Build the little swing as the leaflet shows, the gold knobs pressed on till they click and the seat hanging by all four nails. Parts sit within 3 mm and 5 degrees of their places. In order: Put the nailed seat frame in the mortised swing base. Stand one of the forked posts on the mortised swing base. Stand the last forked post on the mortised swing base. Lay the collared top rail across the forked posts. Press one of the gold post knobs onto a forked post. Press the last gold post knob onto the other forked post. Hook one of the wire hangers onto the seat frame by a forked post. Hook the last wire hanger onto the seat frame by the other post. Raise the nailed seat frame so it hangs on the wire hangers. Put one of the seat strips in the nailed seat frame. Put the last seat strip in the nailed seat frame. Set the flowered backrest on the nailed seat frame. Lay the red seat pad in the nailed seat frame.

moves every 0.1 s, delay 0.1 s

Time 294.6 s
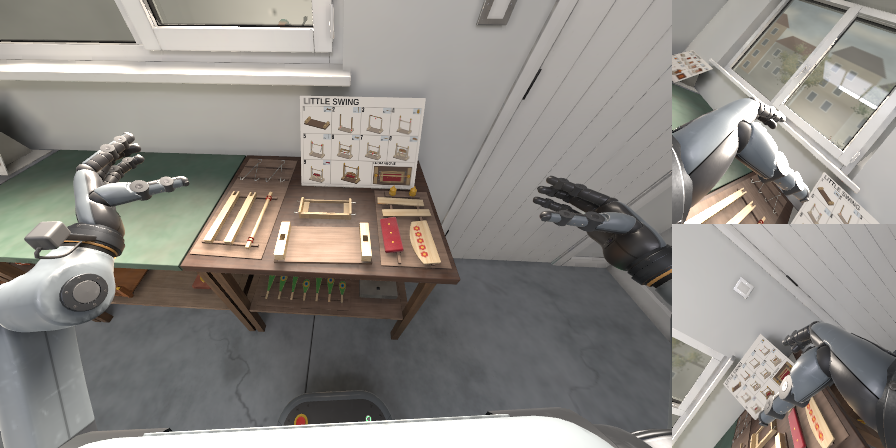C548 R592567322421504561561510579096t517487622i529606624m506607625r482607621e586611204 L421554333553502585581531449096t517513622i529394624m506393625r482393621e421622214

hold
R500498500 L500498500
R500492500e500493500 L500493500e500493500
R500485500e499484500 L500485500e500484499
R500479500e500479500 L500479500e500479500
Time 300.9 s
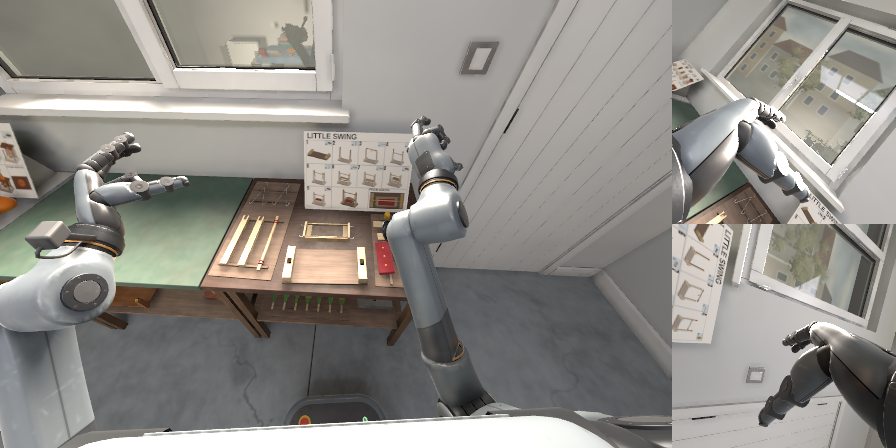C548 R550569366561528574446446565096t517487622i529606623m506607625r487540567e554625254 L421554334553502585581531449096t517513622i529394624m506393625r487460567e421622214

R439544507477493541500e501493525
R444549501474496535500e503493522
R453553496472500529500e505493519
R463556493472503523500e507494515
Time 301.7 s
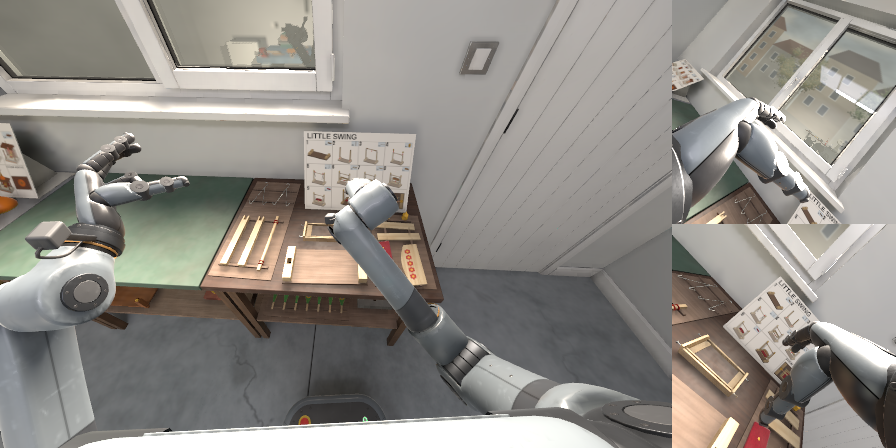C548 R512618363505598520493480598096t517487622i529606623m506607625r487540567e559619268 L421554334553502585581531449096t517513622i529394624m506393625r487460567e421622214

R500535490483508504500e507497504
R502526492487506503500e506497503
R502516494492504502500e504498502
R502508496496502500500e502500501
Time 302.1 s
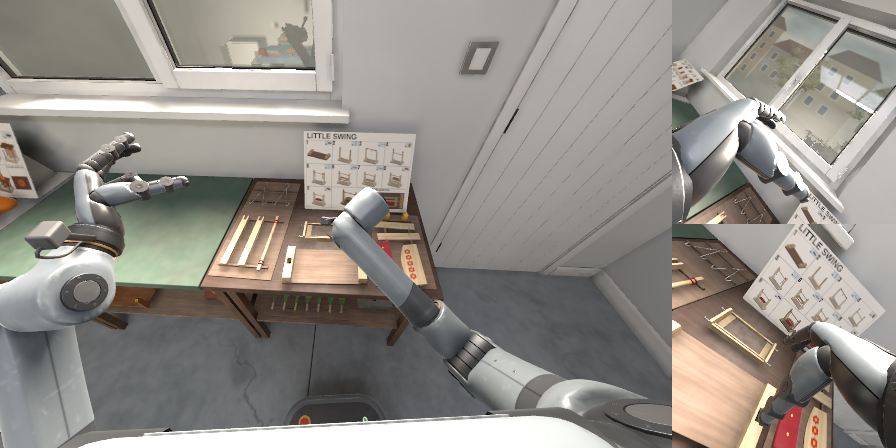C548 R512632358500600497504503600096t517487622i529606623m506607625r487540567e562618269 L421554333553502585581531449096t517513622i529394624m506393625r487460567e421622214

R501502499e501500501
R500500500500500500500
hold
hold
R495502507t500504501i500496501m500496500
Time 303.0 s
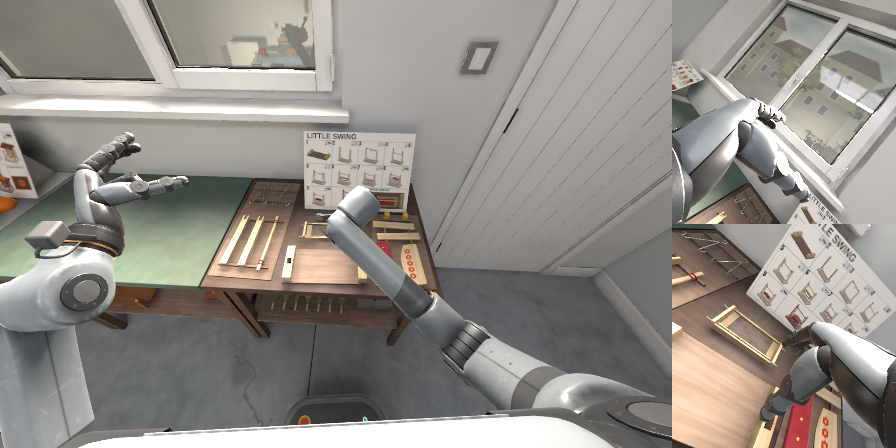C548 R506636365500600495505505600086t517498625i528600625m506600625r487540566e559614278 L421554334553502585581531449096t517513622i529394624m506393625r487460567e421622215

R470513535r500500501e489473536
R472516535e488471534
R476518532t500499500e485473529
R483518523e485482518
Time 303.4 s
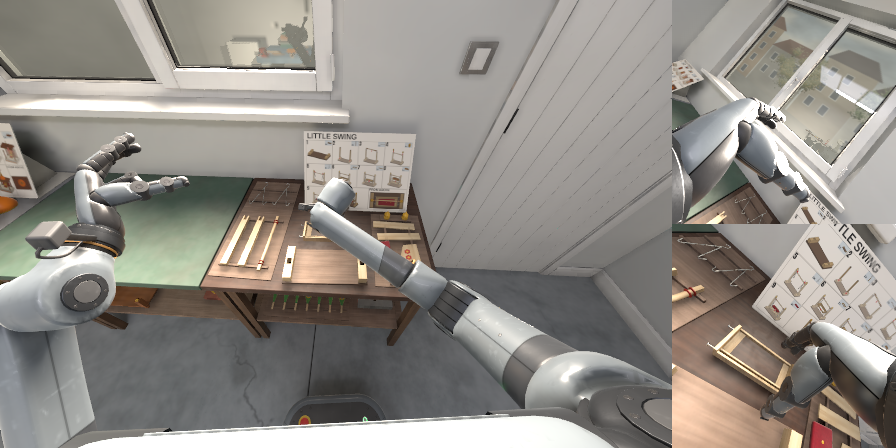C548 R495642380500600494506506600093t517492623i528600625m506602625r487540567e552602293 L421554333553502585581531449096t517513622i529394624m506393625r487460567e421622214

R490517514
R495515506
R498513501
R500508499
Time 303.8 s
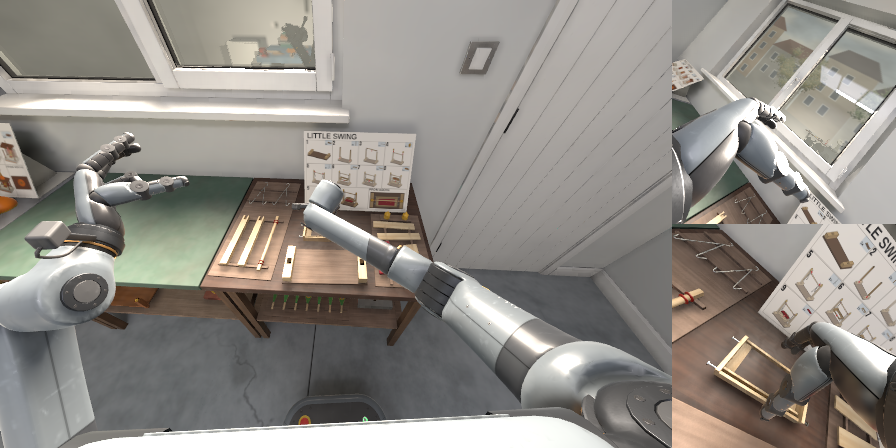C548 R491649386500600495506505600093t517492623i528600625m506602625r487540567e548600295 L421554334553502585581531449096t517513622i529394624m506393625r487460567e421622214

hold
hold
R500500500
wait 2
R501505501
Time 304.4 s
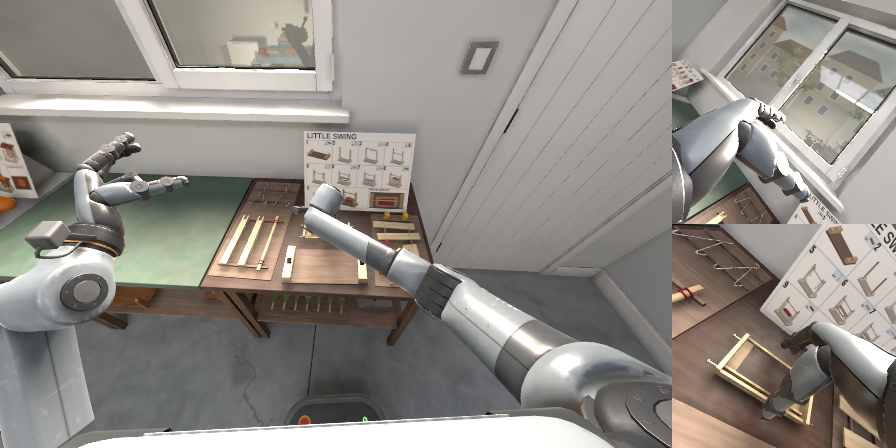C548 R491651386499600495506505600093t517492623i528600625m506602625r487540567e548600294 L421554334553502585581531449096t517513622i529394624m506393625r487460567e421622214

R503511501
R503513501500501500500
R502513501
R501512500
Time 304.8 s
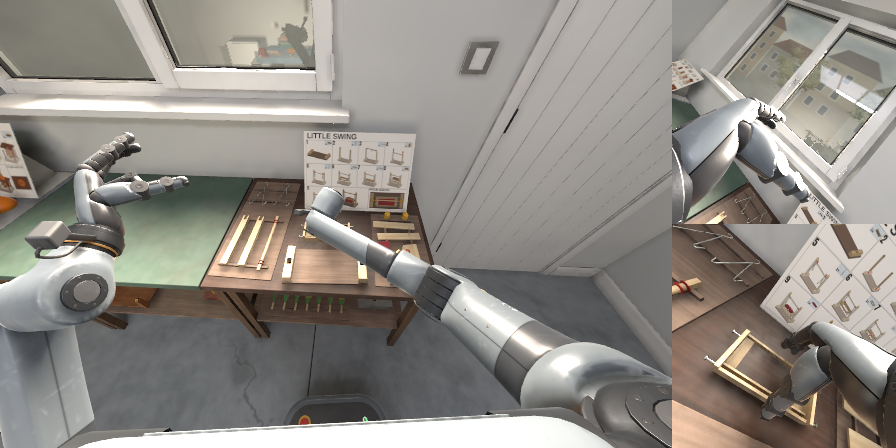C548 R491655386499600495506505600093t517492623i528600625m506602625r487540567e547601294 L421554334553502585581531449096t517513622i529394624m506393625r487460567e421622214

R501511499
R500508500
R500506500
hold
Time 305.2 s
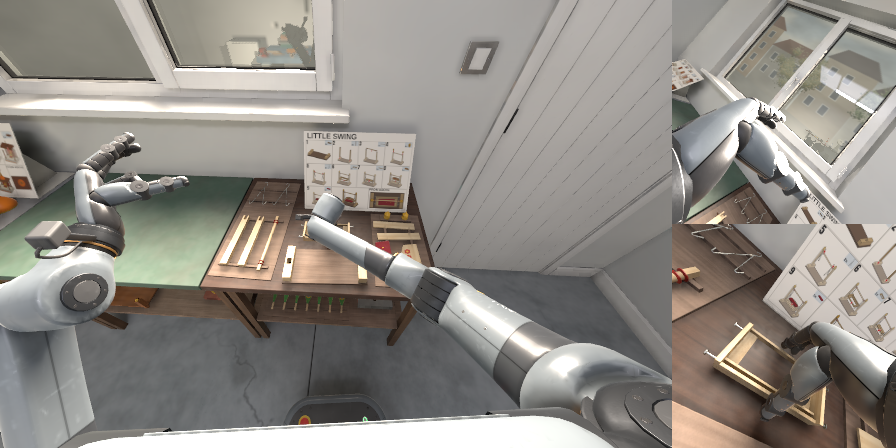C548 R492659386499600495507505600093t517492623i528600625m506602625r487540567e546601293 L421554334553502585581531449096t517513622i529394624m506393625r487460567e421622214

hold
hold
Rt500505500i500498499m500496499
R500500500i500498499m500496499
Rt500505500i500499499m500495500
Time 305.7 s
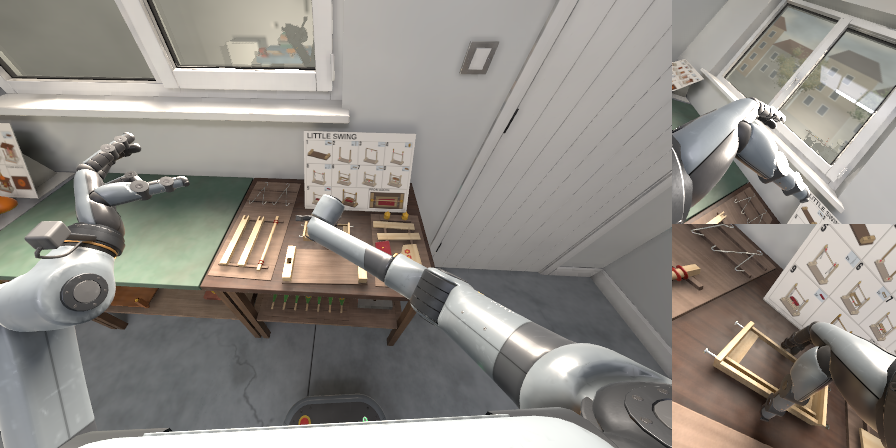C548 R492660386499600495506505600087t517495624i528597626m506600624r487540567e546601293 L421554334553502585581531449096t517513622i529394624m506393625r487460567e421622214

Rt500504500i500502499m500494501
Rt500501500i501507498m500494500
Rm500495500
Rt500504501i501505499m500499500
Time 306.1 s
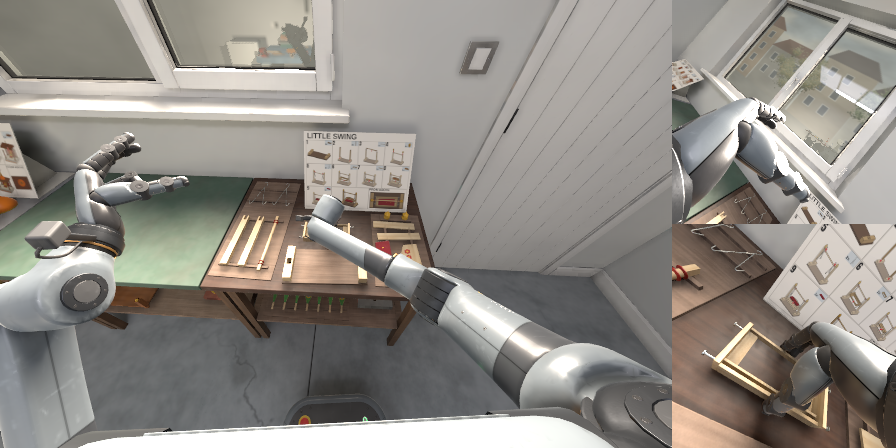C548 R492660386499600495506505600082t517497623i528597626m506594624r487540567e546601293 L421554334553502585581531449096t517513622i529394624m506393625r487460567e421622214

Rt500512501i500499500m500497500r500500498
Rt500519501i500495501m500493500r500500497
Rt500519501i500493502m500490500r500500497
Rt500517500i500494501m500487499r500500497
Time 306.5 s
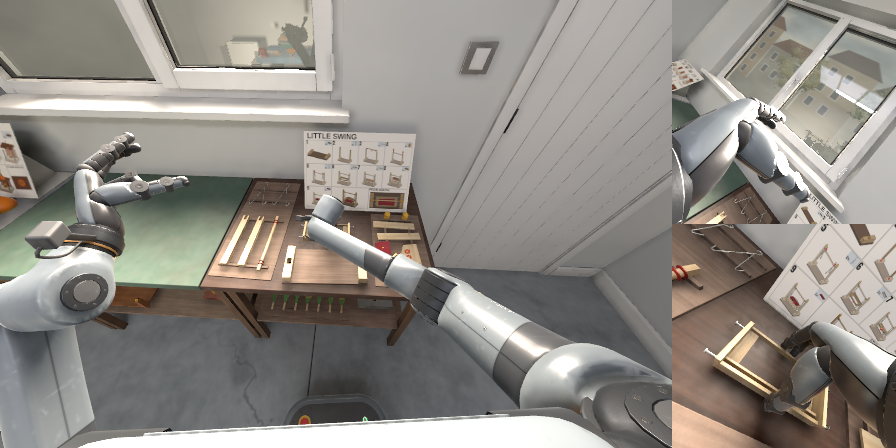C548 R492660386499600495506505600078t517502624i528597626m506596624r487540564e546601293 L421554334553502585581531449096t517513622i529394624m506393625r487460567e421622214

Rr500500497
Rm500486499r500500497
Rr500500497
hold
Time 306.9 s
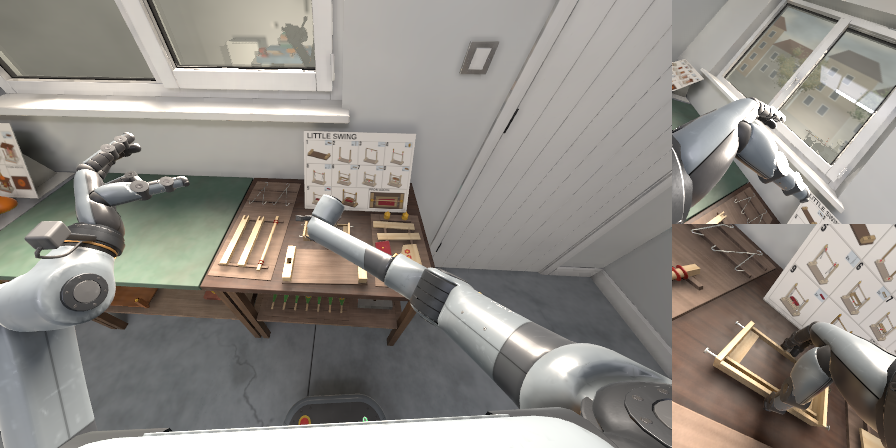C548 R492660386499600495506505600077t517502624i528596626m506595624r487540561e546601293 L421554334553502585581531449096t517513622i529394624m506393625r487460567e421622214

Ri500496501m500487500r500501497
hold
hold
R500498500r500501499
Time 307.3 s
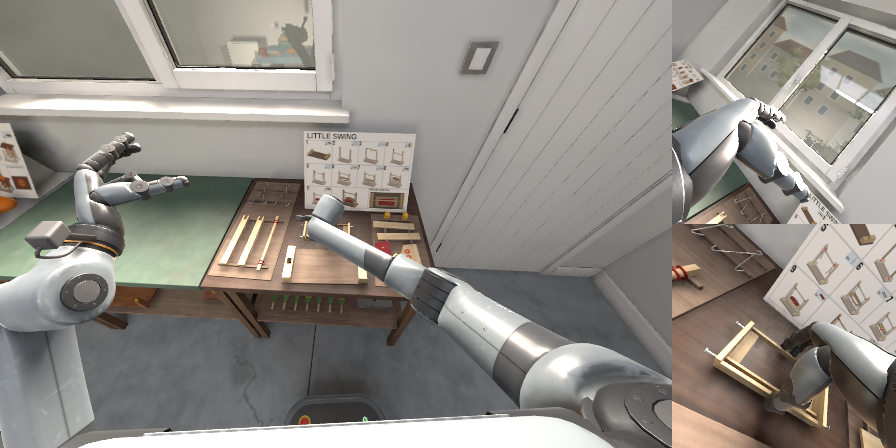C548 R492660386499600495506505600077t517502624i528596626m506595625r487541558e546601293 L421554334553502585581531449096t517513622i529394624m506393625r487460567e421622214

R500496500
R500493500
R500491500
R501488499500499500500
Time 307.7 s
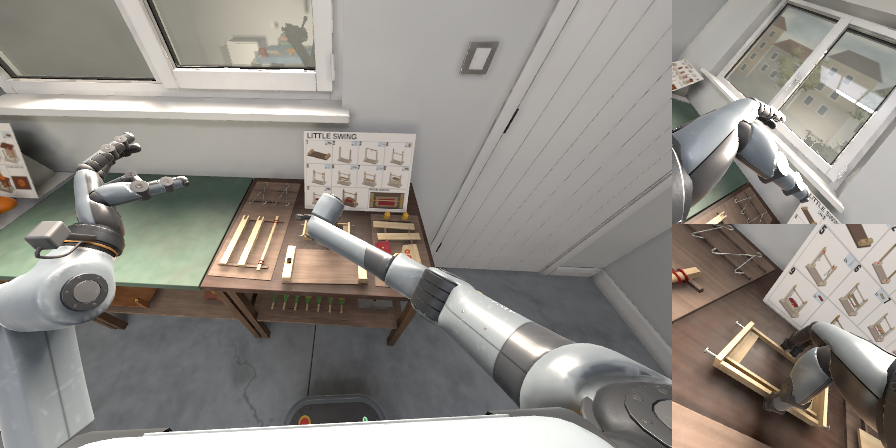C548 R491658386499600495506505600077t517502624i528596626m506595625r487542557e547601293 L421554334553502585581531449096t517513622i529394624m506393625r487460567e421622214

R500486498500497500500
R500487496500491500500
R500488494500484500500
R501488492500477500500e523498502
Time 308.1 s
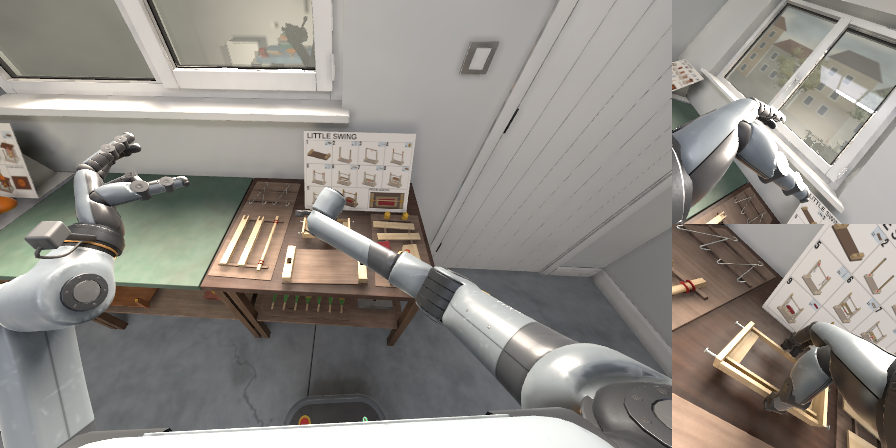C548 R491652385500600495496505600077t517502624i528596626m506595625r487542557e552601293 L421554334553502585581531449096t517513622i529394624m506393625r487460567e421622214

R500488490500472500500e526495503
R500489489500471500500
R500491488499471500500
R499492488499470500500
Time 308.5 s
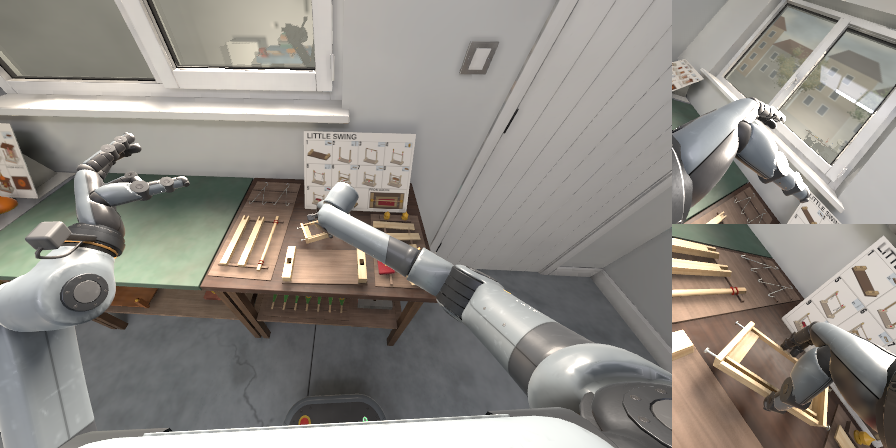C548 R491648380502600496457505590077t517502624i528596626m506595625r487542557e562599294 L421554334553502585581531449096t517513622i529394624m506393625r487460567e421622214

R499493488500470500500
R500494487500470500500
R500495487499470500500
R500495487499470501500
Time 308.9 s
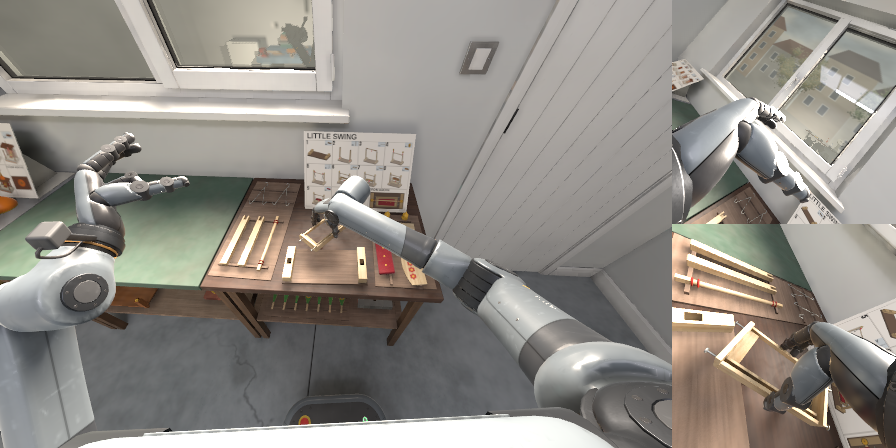C548 R491645375505600497421505562077t517502624i528596626m506595625r487542557e568595296 L421554334553502585581531449096t517513622i529394624m506393625r487460567e421622214

R500496487499471501500
R500497487500470500500
R500497487500470500500
R500498486499470500500
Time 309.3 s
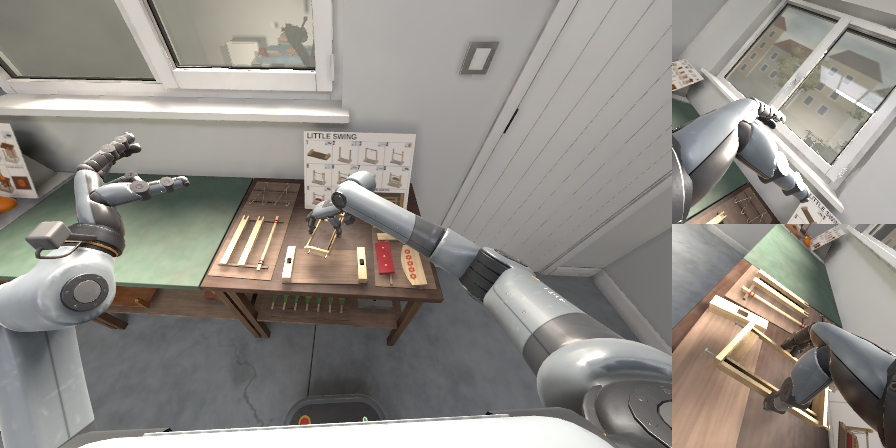C548 R491643369505600500402505521077t517502624i528596626m506595625r487542557e568591299 L421554334553502585581531449096t517513622i529394624m506393625r487460567e421622214

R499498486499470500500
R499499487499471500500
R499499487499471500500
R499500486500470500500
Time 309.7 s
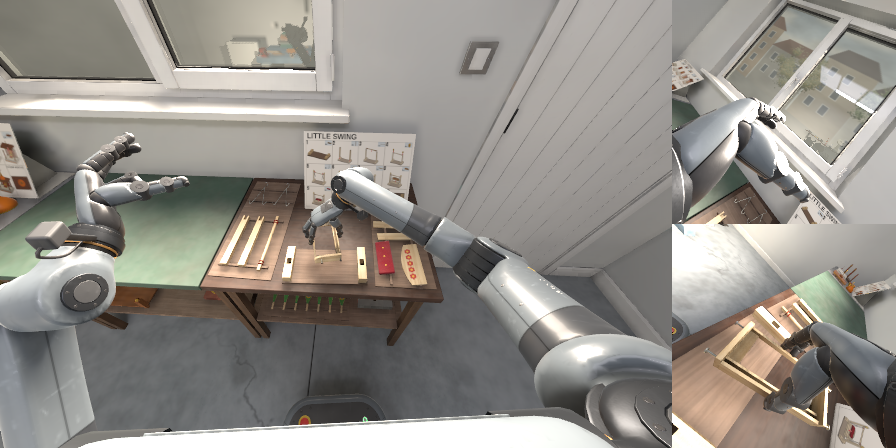C548 R491643363504600501403505476077t517502624i528596626m506595625r487542557e563587302 L421554334553502585581531449096t517513622i529394624m506393625r487460567e421622214

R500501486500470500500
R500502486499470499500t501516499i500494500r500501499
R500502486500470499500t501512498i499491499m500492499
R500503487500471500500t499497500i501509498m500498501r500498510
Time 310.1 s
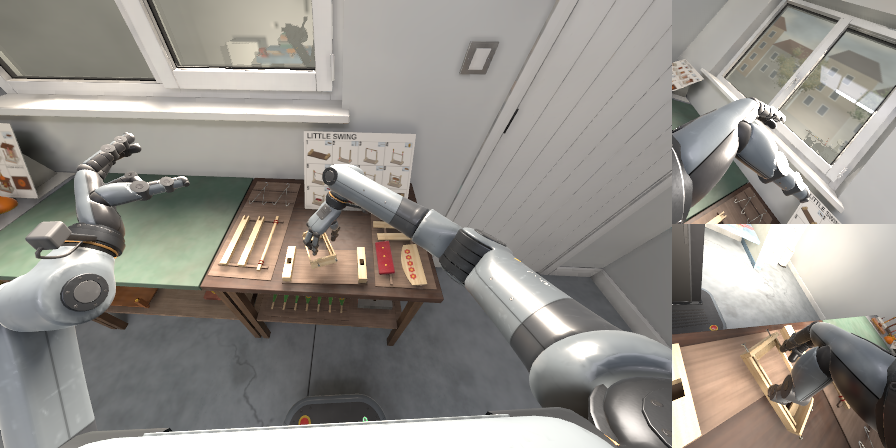C548 R490643357503600503424505436050t518520624i527589627m506582624r486543556e556584305 L421554334553502585581531449096t517513622i529394624m506393625r487460567e421622214

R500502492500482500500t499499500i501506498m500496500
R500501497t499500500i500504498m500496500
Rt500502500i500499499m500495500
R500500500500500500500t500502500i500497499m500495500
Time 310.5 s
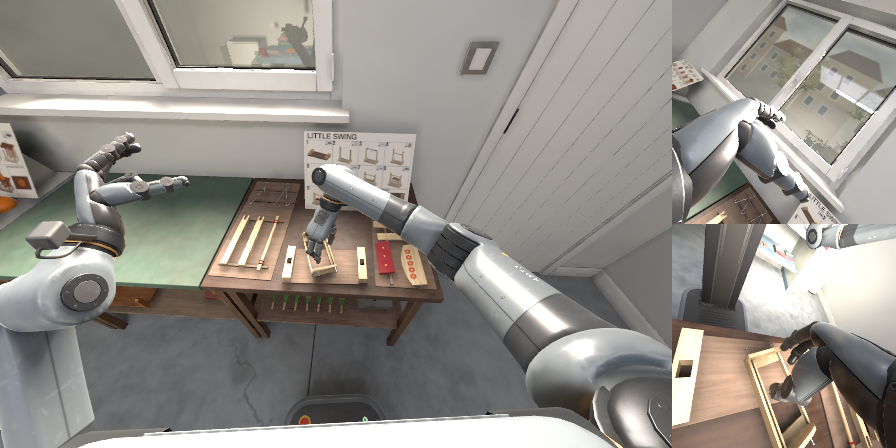C548 R490644354502600504439505421047t517521623i528593625m506576624r487540566e553584305 L421554334553502585581531449096t517513622i529394624m506393625r487460567e421622214

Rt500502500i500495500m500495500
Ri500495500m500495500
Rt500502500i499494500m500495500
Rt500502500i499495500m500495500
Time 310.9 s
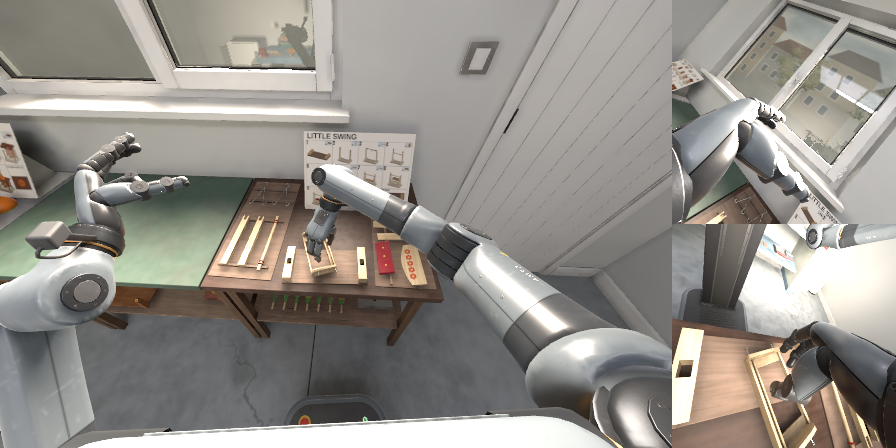C548 R490644354502600504439505421040t517523623i527588625m506570624r487540566e553584305 L421554334553502585581531449096t517513622i529394624m506393625r487460567e421622214

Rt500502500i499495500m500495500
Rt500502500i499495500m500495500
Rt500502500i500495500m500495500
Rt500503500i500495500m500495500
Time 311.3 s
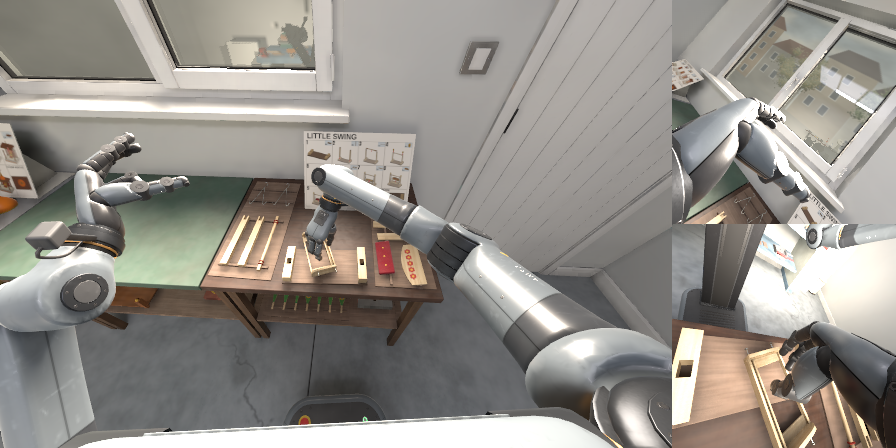C548 R490644354502600504439505421031t517525623i527581625m506564624r487540566e553584305 L421554334553502585581531449096t517513622i529394624m506393625r487460567e421622214

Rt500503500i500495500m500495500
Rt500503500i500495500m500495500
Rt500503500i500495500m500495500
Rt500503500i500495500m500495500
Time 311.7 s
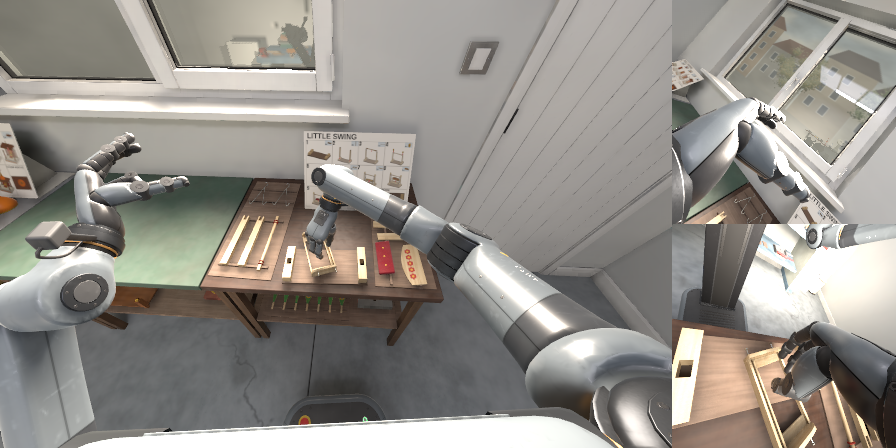C548 R490644354502600504439505421022t517528623i526575625m506557625r487540566e553584305 L421554334553502585581531449096t517513622i529394624m506393625r487460567e421622214

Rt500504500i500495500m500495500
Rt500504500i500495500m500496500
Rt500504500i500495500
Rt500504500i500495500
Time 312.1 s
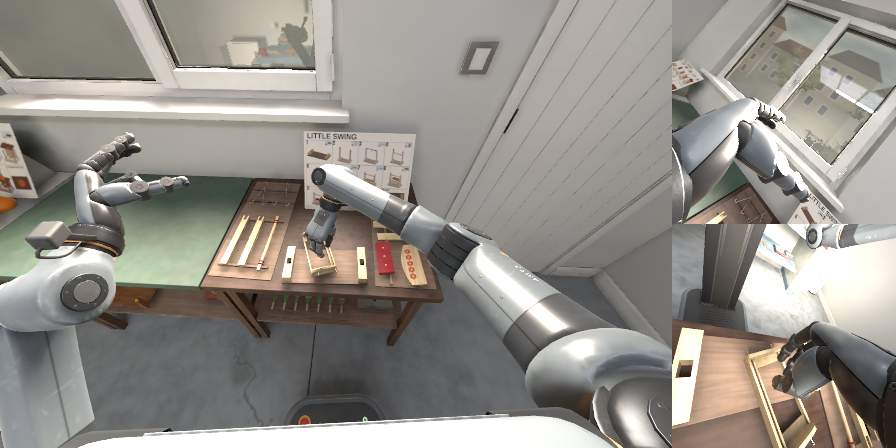C548 R490644354502600504439505421011t517533624i526569625m506552625r487540566e553584305 L421554334553502585581531449096t517513622i529394624m506393625r487460567e421622214

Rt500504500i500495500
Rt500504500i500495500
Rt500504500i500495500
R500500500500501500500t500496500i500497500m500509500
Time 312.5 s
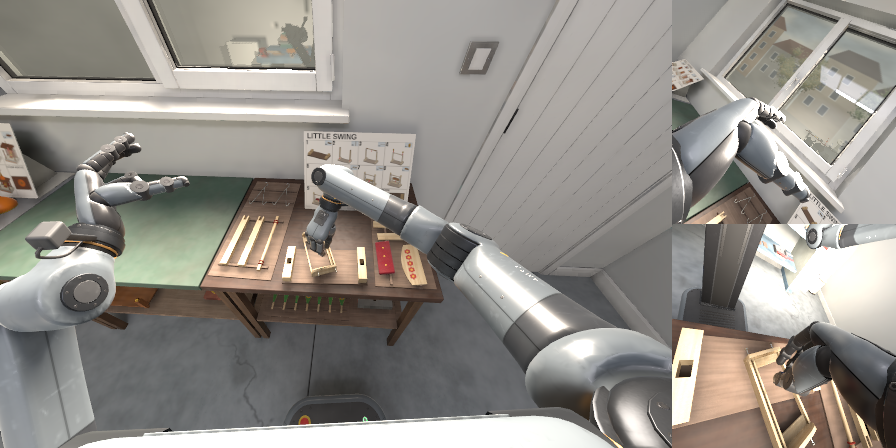C548 R490644354502600504439505421003t517537624i525563625m506551625r487540566e553584305 L421554334553502585581531449096t517513622i529394624m506393625r487460567e421622214

R499501501500504500500t500490500i500504500m500515500
R498502503501508500500t500484500i501511500m500519500
R496503505501512501500t500482500i501516500m500518500
R495505505501515501500t500482500i502517500m500518500
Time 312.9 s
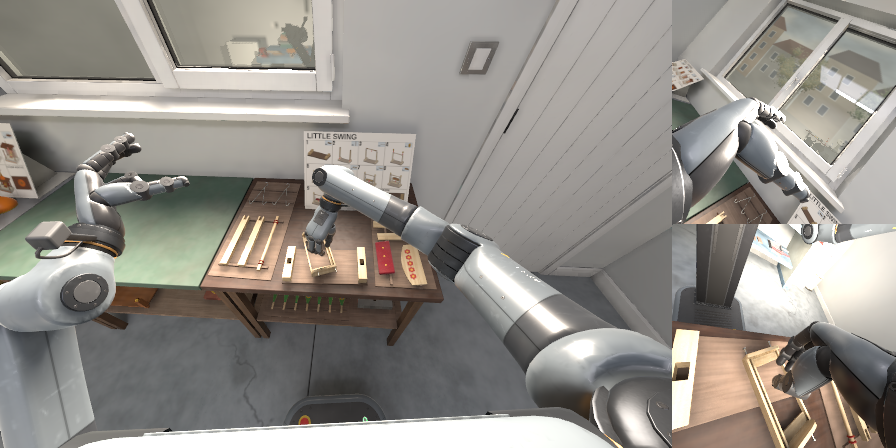C548 R490645355503600505433505426026t517526624i525568625m506568625r487540566e554585305 L421554334553502585581531449096t517513622i529394624m506393625r487460567e421622214

R495505505501516501500t500482500i502517500m500518500
R494504506501517501500t500482500i502517500m500518500
R494505506501517501500t500482500i501515500m500517500
R495505506502517500500t500485499i501512500m500514499
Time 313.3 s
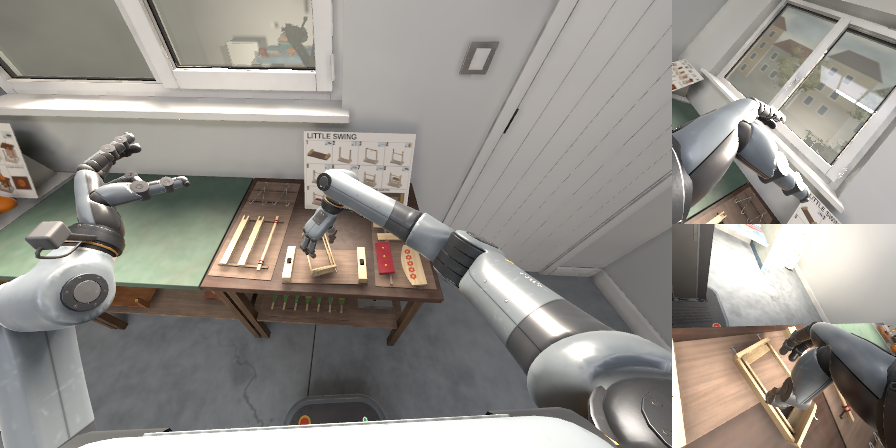C548 R487647358503600505416505445071t517503624i528591625m506591625r487540566e557588303 L421554334553502585581531449096t517513622i529394624m506393625r487460567e421622214

R495505505502516500500
R495504505501514501500i500505500m500504500
R496504504501512501500
R497503503501510500500
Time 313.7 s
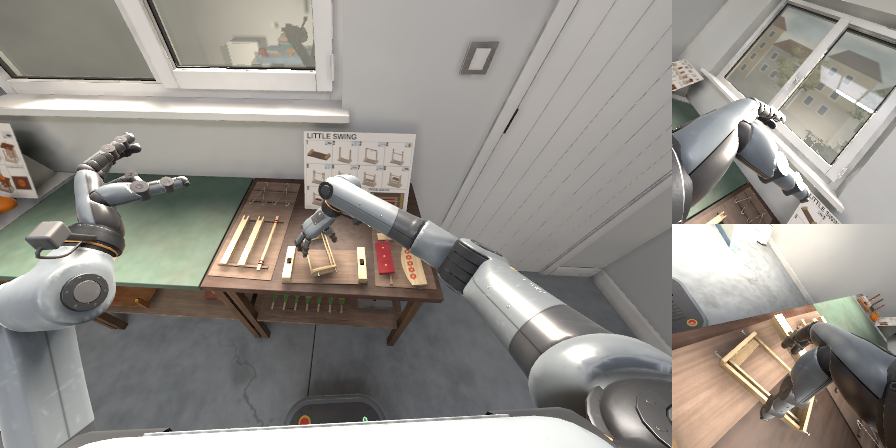C548 R485649360504600506406506466094t517492623i529602625m506603624r487540566e559591301 L421554334553502585581531449096t517513622i529394624m506393625r487460567e421622214

R498502502501506500500
R499501501501503500500
hold
hold
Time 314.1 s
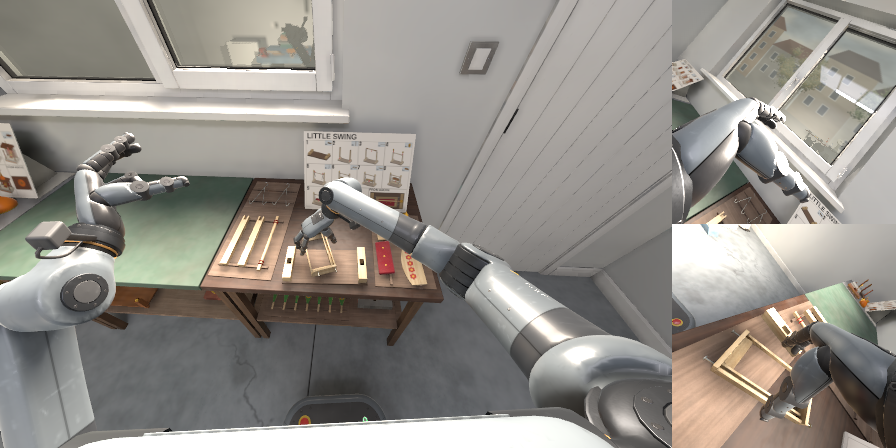C548 R484650361505600507404506474095t517491623i529602625m506603625r487540566e560592300 L421554334553502585581531449096t517513622i529394624m506393625r487460567e421622214

hold
R500507500499500501500
R501513501499501501500
R501514501
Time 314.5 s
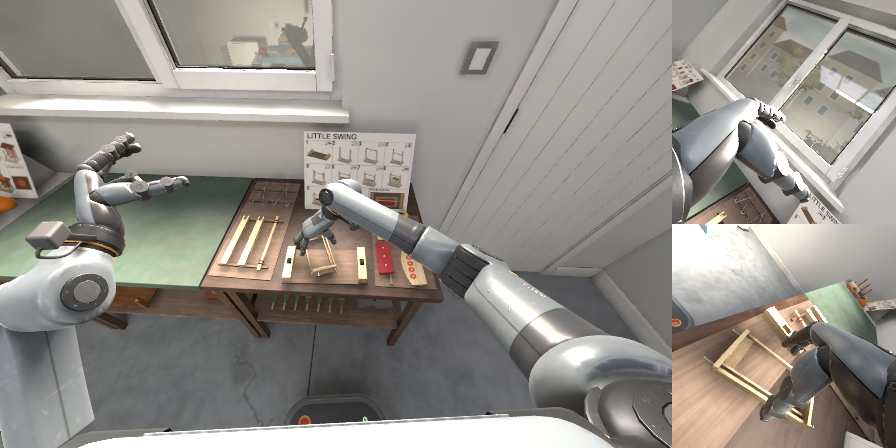C548 R484653361504600506403505475095t517491623i529602625m506603625r487540566e559593300 L421554334553502585581531449096t517513622i529394624m506393625r487460567e421622214

R500513500
R500510500
R500507500
hold
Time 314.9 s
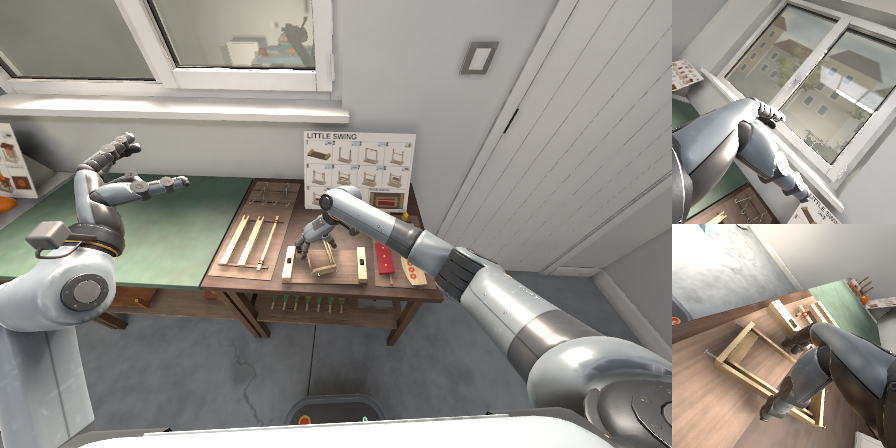C548 R484657362504600506403505475095t517491623i529602625m506603625r487540566e558594299 L421554334553502585581531449096t517513622i529394624m506393625r487460567e421622214

R500501500
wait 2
R500500500t500505501i500497500m500497500
Rt500508501i500495500m500495500
Ri500496500m500495500
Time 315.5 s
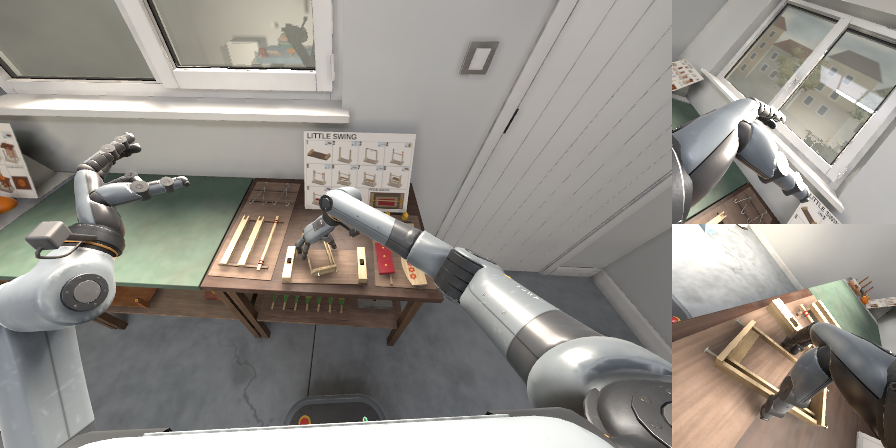C548 R484657362504600506403505475087t517496624i528599625m506600625r487540566e558594299 L421554334553502585581531449096t517513622i529394624m506393625r487460567e421622214

Ri500496500m500495500
Rt500503500i500496500m500495500
Rt500503500i500496500m500495500
Rt500502500i500499500m500499500
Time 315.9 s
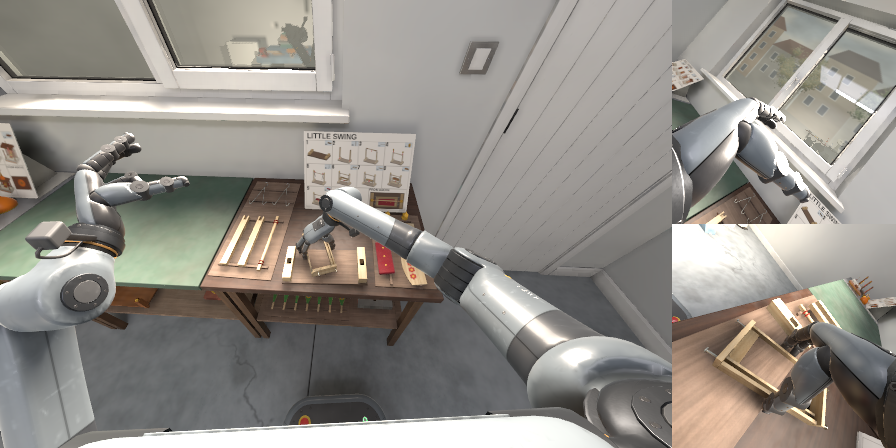C548 R484657362504600506403505475080t517499624i528595625m506595625r487540566e558594299 L421554334553502585581531449096t517513622i529394624m506393625r487460567e421622214

Rt500509501i500497501m500497500r500500498
Rt500517501i500493501m500493500r500500497
Rt500519501i499491501m500491500
Rt501519501i499490501m500490500r500500497
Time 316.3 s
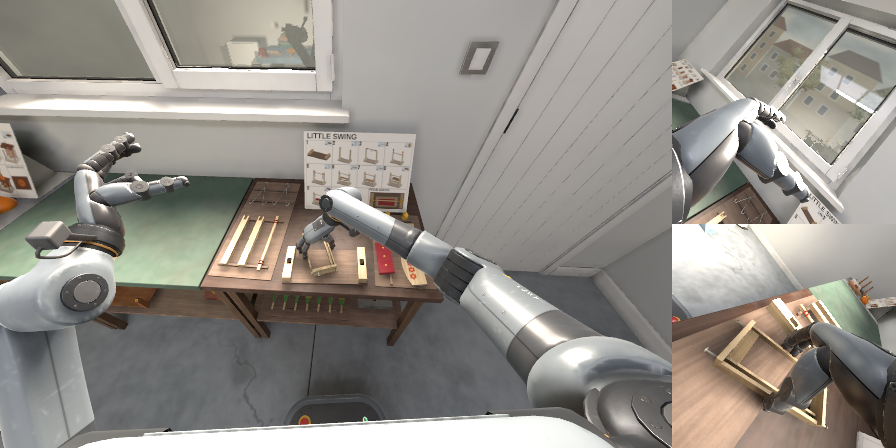C548 R484657362504600506403505475077t517501624i528595625m506595625r487540564e558594299 L421554334553502585581531449096t517513622i529394624m506393625r487460567e421622214

R500498500r500500497
R500496500r500500497
R501493500500498500500r500500497
R501492498500496500500
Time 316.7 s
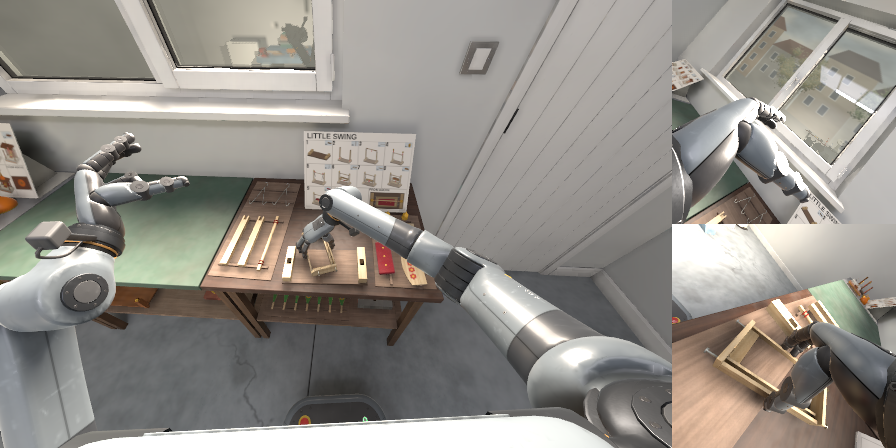C548 R485656362504600506404505474077t517501624i528595625m506595625r487540560e558593299 L421554334553502585581531449096t517513622i529394624m506393625r487460567e421622214

R501493497500493500500t502518500r500501497
R503496495500488500500
R504498492501482500500
R504499490500477501500r500501499
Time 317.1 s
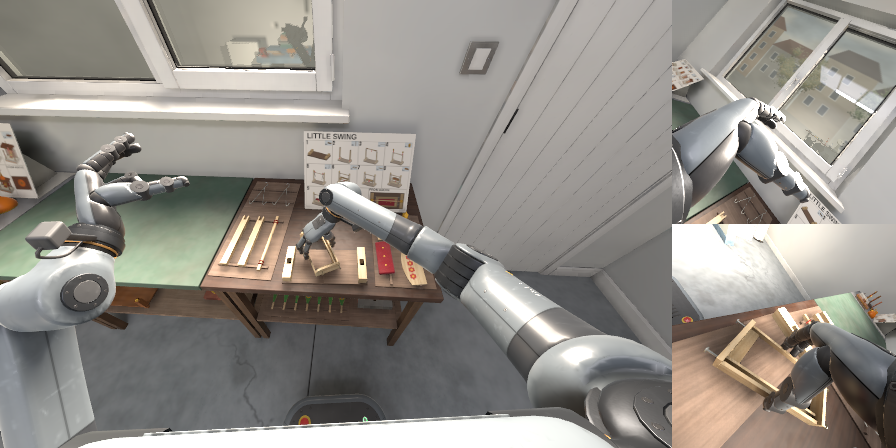C548 R486654359502600507410505457077t517501624i528595625m506595625r487541557e557592300 L421554334553502585581531449096t517513622i529394624m506393625r487460567e421622214

R504498490500476501500
R504498490500476500500
R505499489500475500500e491490506
R505499490500475500500
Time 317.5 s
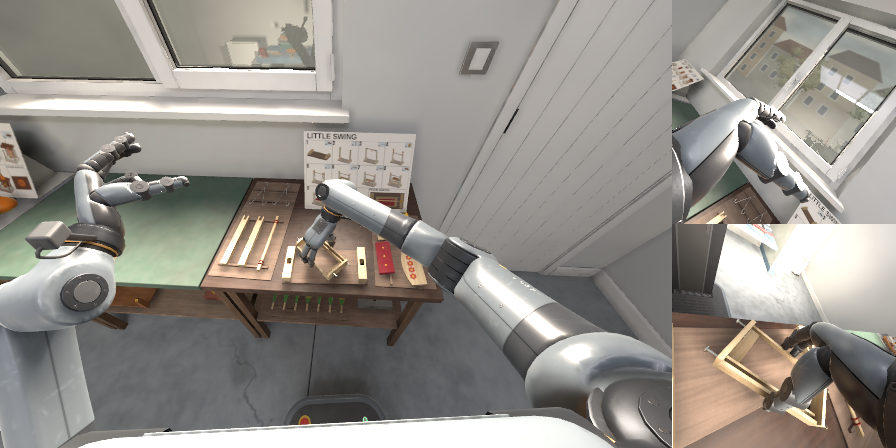C548 R487653355498600508432504427077t518501624i528594625m506594625r487542557e553588303 L421554334553502585581531449096t517513622i529394624m506393625r487460567e421622214

R505500490500476500500
R504500489500476500500
R505500490500475499500
R505500491500476499500
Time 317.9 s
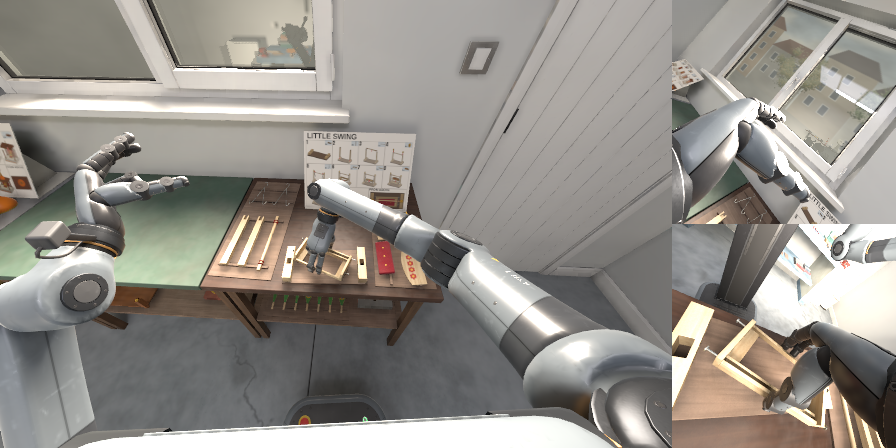C548 R489653350495600507464505407077t518501624i528595625m506594625r487542557e549586304 L421554334553502585581531449096t517513622i529394624m506393625r487460567e421622214

R504501491500479499500
R503501493500483500500
R502500495500487500500e496495502
R502500496500491500500t500518500r500501500e498494504
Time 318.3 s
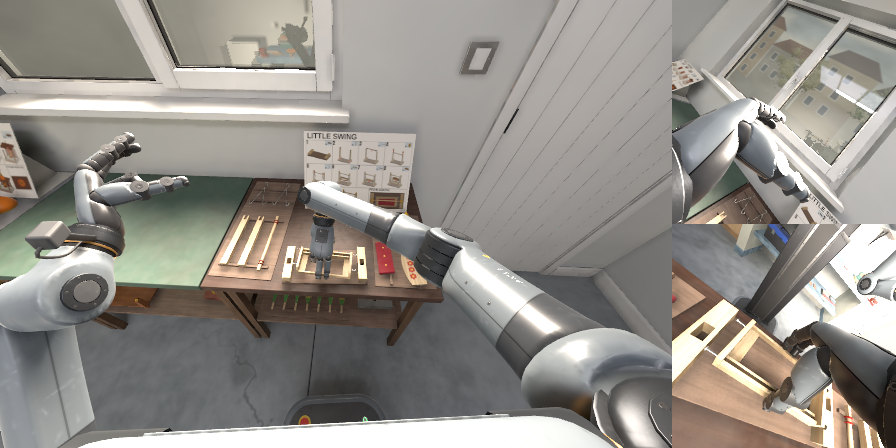C548 R490654347494600505490505401077t518501624i528595625m506594625r487542557e546585305 L421554334553502585581531449096t517513622i529394624m506393625r487460567e421622214

R501500498500495499500e500493502
hold
R500500500
hold
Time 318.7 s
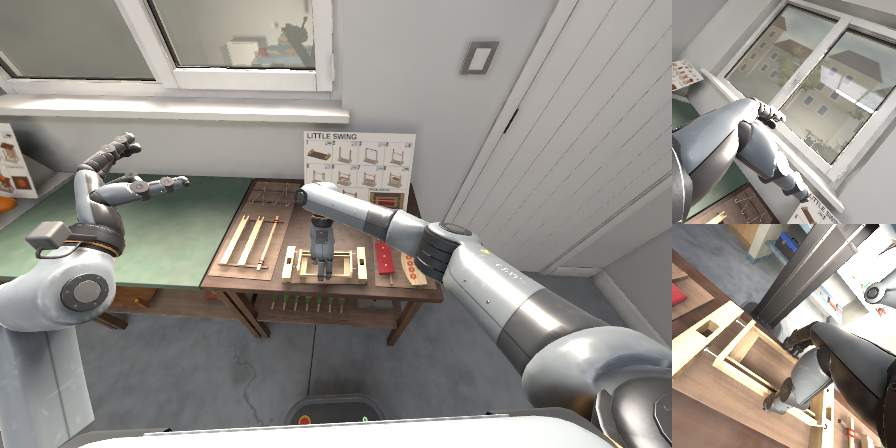C548 R491654347494600505495505400077t517501624i528594625m506595625r486543557e546583305 L421554334553502585581531449096t517513622i529394624m506393625r487460567e421622214

hold
hold
R500503500
R500506501499499500500
R500506501
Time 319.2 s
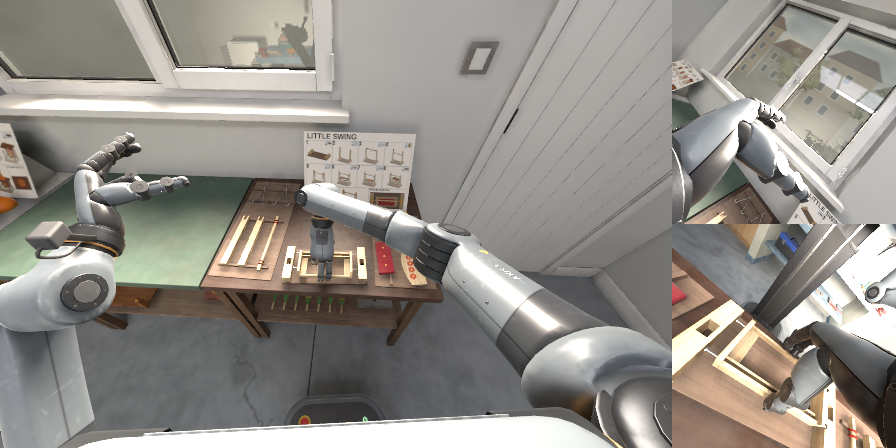C548 R491655347494600504495504400077t517501624i528594625m506595625r486543557e544583305 L421554334553502585581531449096t517513622i529394624m506393625r487460567e421622214

R499505501
R499505501
R500504500
hold
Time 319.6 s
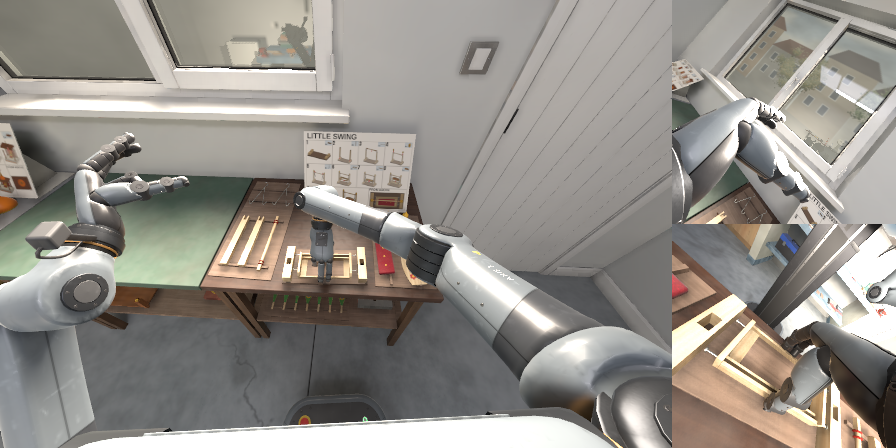C548 R491658347494600504495504400077t517501624i528594625m506595625r486543557e542583305 L421554334553502585581531449096t517513622i529394624m506393625r487460567e421622214

hold
hold
L501498500501501498500
L502494500503502494500
L502489501506505488500e499501505
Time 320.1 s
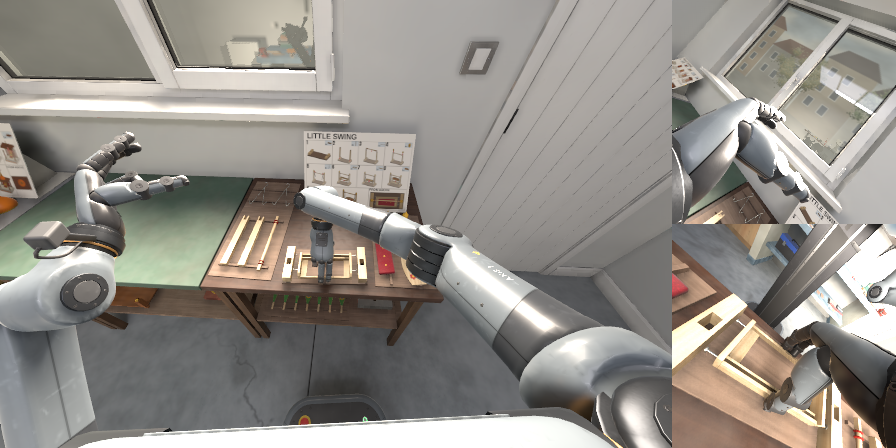C548 R491658347494600504496504400077t517501624i528594625m506595625r486543557e542584305 L422553334554498584581528449096t517513622i529394624m506393625r487460567e422622215

L503484501509508482500e496500506
L502478501511510476500e497501510
L499474500513513469500e499502513
L495471499515516462500e499502515
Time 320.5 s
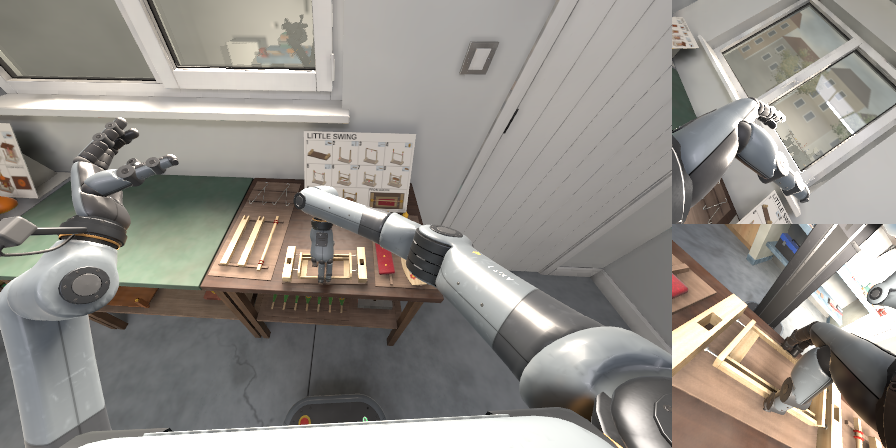C548 R491658347494600504496504400077t517501624i528594625m506595625r486543557e542584305 L422543333560465572579508439096t517513622i529394624m506393625r487460567e420623219

L488471500517519456500e499503517
L479474501518521452500e499502520
L470479503518522447500e499502521
L463488506518524442500e499502523
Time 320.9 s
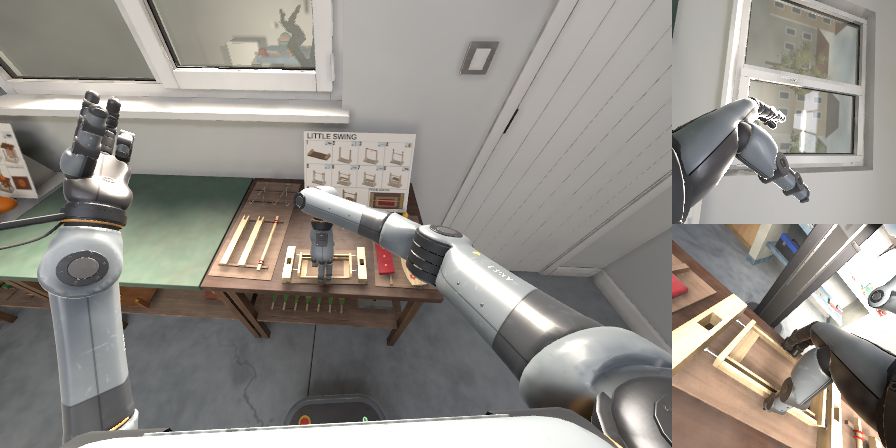C548 R491658347494600504496504400077t517501624i528594625m506595625r486543557e542584305 L413529333532415541549477416096t517513622i529394623m506393625r487460567e419623228

L457499512518526438500e500501524
L454513521517526435500e502500526
L455528529517526433500e502499527
L459544538516524431500e502499527
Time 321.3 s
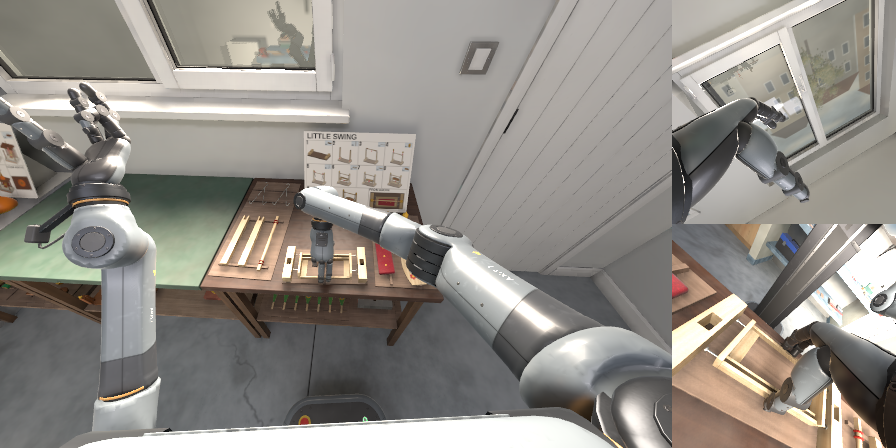C548 R491658347494600504496504400077t517501624i528594625m506595625r486543557e542584305 L391533341453414521486483402096t517513622i529394623m506393625r487460567e419623239

L469556544514521431500e501497527
L481567548512518431500e500495526
L495575550511514431500e500494526
L508577547508509434500e500494526
